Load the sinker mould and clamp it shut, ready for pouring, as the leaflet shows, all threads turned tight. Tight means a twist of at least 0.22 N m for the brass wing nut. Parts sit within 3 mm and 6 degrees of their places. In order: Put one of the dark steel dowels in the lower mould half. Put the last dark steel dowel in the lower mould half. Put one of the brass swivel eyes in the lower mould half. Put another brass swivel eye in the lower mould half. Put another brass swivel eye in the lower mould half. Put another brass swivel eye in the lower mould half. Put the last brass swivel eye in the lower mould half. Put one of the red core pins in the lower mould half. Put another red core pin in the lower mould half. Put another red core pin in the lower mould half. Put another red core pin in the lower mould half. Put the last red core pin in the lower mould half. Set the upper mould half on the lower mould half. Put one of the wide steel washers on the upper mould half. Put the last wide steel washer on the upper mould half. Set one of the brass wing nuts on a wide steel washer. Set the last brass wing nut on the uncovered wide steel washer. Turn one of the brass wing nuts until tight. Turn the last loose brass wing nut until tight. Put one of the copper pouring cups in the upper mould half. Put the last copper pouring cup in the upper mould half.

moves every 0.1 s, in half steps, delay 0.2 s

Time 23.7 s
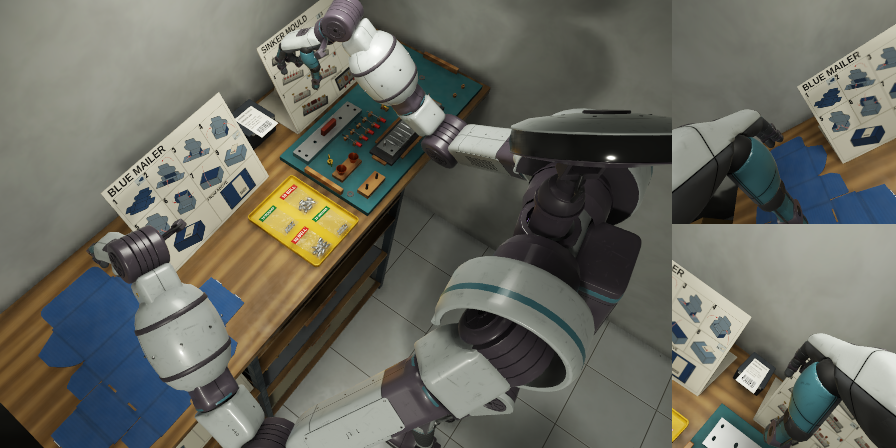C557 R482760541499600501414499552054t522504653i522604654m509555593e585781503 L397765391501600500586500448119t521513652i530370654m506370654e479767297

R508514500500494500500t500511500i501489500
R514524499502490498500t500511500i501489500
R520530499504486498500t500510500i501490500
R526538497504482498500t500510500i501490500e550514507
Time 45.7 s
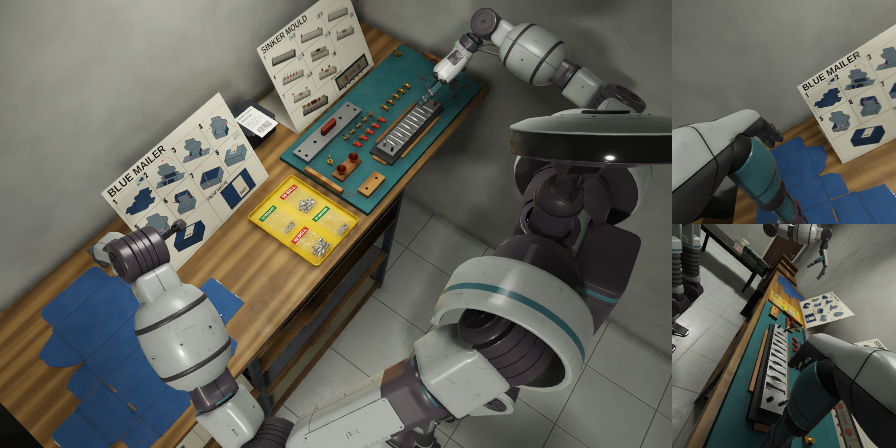C557 R590808577483598509423492437085t521487652i521629653m509555593e691756511 L397765391501600500586500448119t521513652i530370654m506370654e479767297

R470506540496542496500t500511500i500489500
R472504537496548494500t500510500i500490500e500492504
R474502533496550496500t500510500i500490497
R476502531496550496500t500509498i501490491
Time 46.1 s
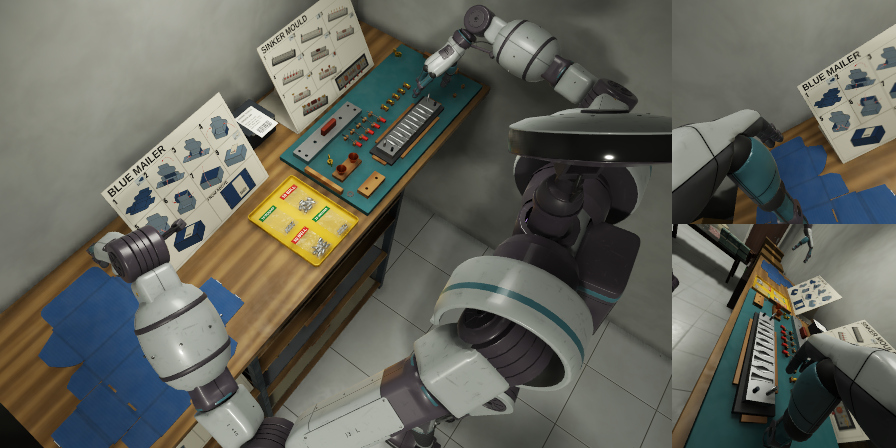C557 R584809585487599509412493452062t521501653i521612655m509555593e686755514 L397765392501600500586499448119t521513652i530370654m506370654e479767297

R478504529496550496500t501510491i502490486
R476504531496550498500t502511484i503491484
R478504529496550498500t502509483i502492490
R478504529496550500500t501507489i501492496
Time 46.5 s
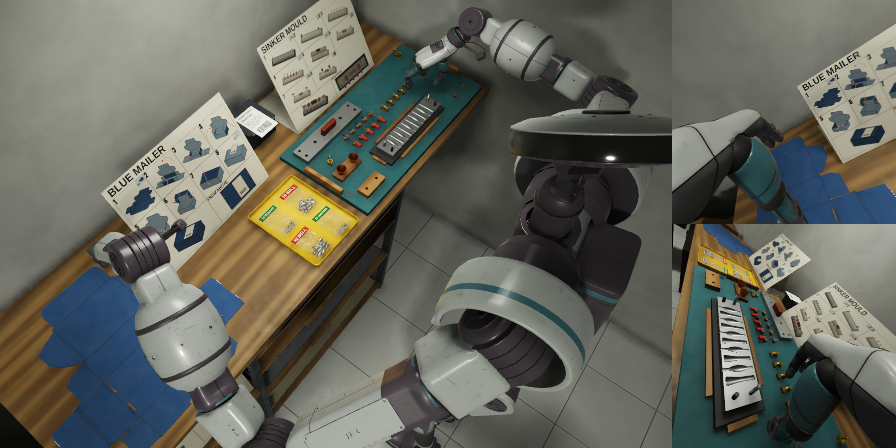C557 R579809592495600508401496487041t522514650i523597645m509555593e686753516 L397765391500600500586500448119t521513652i530370654m506370654e479767297

R478506529496548500500t500507495i500497499
R478512531496548500500t500509499i500495500
R478518531496550500500t500499502i500499500m500500499
R481532527496550500500t500499501i500497499m500499497
